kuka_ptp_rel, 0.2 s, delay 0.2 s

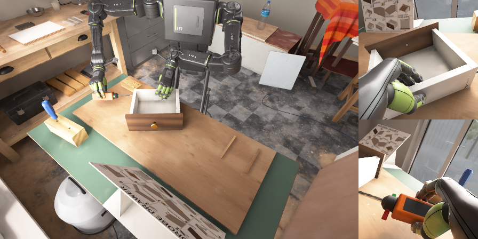R joints 74 82 -115 99 78 21 18, 486 -369 886, 47 38 -80, 84 10 53, 35, tips 6 21 124, 22 69 125, 4 71 125, -10 43 56, -22 42 51. L joints 71 10 -100 115 21 -90 131, 407 -91 903, 16 -39 -91, -96 -26 -6, 8, tips 15 -37 123, 24 -60 125, 3 -60 125, -12 -83 122, -30 -85 110. Torso joints 442. Base. Camera 1182 199 1594, -65 -14 -74, -23 97 1

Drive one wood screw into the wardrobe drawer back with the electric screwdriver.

R: PTP_REL {A1 0.00, A2 -0.02, A3 0.06, A4 0.06, A5 0.19, A6 -0.07, A7 -0.18}
R: GRIP(19.9)
L: GRIP(0.0)
